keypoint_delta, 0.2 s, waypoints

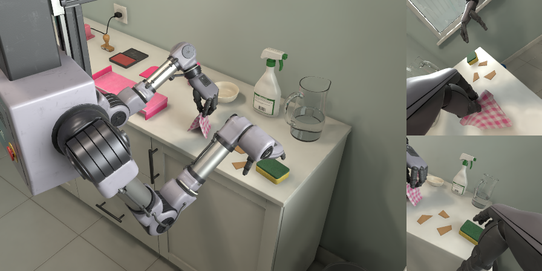R 175 941 1062, -14 96 23, 64 -9 76, 96, tips 15 -12 123, 26 104 125, 5 107 125, -16 106 122, -40 102 103. L 15 974 1350, 0 100 0, -81 0 58, 0, tips 14 -38 125, 21 -51 126, 5 -52 126, -11 -47 121, -28 -48 109. Base. Camera 1058, 1 62 78, 100 -1 0

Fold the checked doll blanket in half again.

R500500500t500500500i500501500m500500500r500500500l500500500 L518485487500500500500500500t502484495i499509497m500505498r500499500l500500500 B500500500
